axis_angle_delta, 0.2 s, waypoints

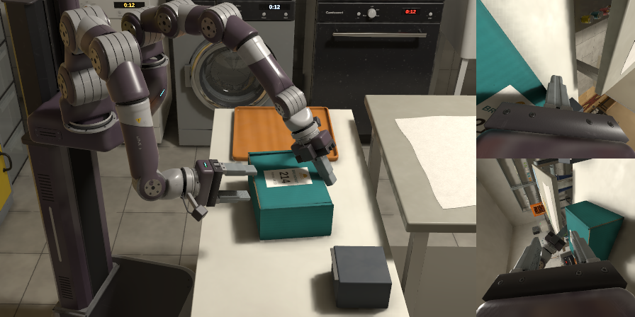R 491 -294 186, 82 53 -21, -21 -7 -98, 60. L 656 -89 91, 52 -14 -84, 82 -20 54, 0. Base. Camera 777 -1438 986, -22 82 -53, 97 26 0

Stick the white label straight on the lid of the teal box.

right position: 0.0 0.0 0.0; rotation: -0.65 0.76 -0.02 0.6
left position: -2.1 -0.9 -0.2; rotation: 0.02 0.99 0.13 0.5
base: 0.0 0.0 0.0
